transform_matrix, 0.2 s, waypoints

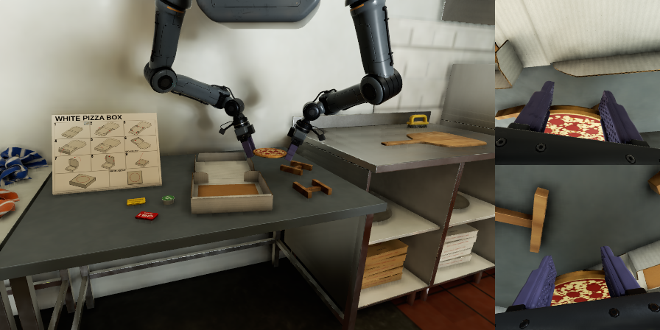R 333 -91 97, 0 37 -93, -100 0 0, 60. L 334 73 97, 0 -38 -93, 100 -1 0, 60. Base. Camera -926 -150 461, 93 18 -31, 19 -98 2
right matrix: -0.002 -1.000 0.000 0.333 -0.928 0.002 0.372 -0.091 -0.372 0.001 -0.928 0.097; gripper: 0.060
left matrix: 0.004 1.000 -0.004 0.334 0.926 -0.006 -0.377 0.073 -0.377 -0.002 -0.926 0.097; gripper: 0.060
base: 0.000 0.000 0.000

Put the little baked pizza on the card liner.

right matrix: -0.002 -1.000 -0.004 0.334 -0.926 0.001 0.378 -0.091 -0.378 0.004 -0.926 0.098
left matrix: 0.001 1.000 -0.014 0.335 0.926 -0.006 -0.377 0.073 -0.377 -0.013 -0.926 0.097
base: -0.008 -0.003 0.027
